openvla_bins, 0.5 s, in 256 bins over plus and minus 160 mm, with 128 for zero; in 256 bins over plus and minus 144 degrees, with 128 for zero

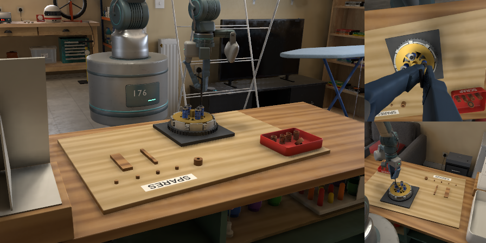R 64 -110 1188, -1 95 32, 100 -1 6, 4. Base. Camera 431, 1 -95 -32

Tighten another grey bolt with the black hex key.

125 123 126 128 103 120 0 128 128 128
